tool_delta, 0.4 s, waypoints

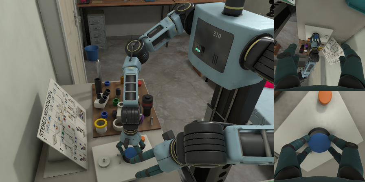R -18 755 579, 0 100 -1, 93 -1 -38, 44, tips 19 -30 131, 19 31 131, -19 32 131, -19 -31 131. L 64 464 337, -25 84 49, -89 0 -46, 112, tips 19 66 131, 19 -66 131, -19 -66 131, -19 66 131. Base. Camera 811, 1 59 81, 100 -1 0

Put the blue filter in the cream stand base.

R501498500500500500485t500508499i500487497m500486497r500513497 L500500500 B500500500
